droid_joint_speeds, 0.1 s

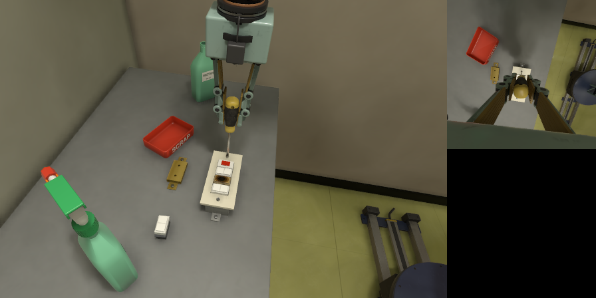R joints 12 55 77 0 48 -103, 947 -188 212, 0 0 -100, -100 -2 0, 31. Torso joints 205. Base. Camera 903 312 631, 8 -67 -74, -98 -17 5

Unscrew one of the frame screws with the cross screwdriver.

[0.02, -0.04, 0.02, 0.02, 0.02, 0.50, 1.00, 0.000, 0.000, 0.000, 0.00]
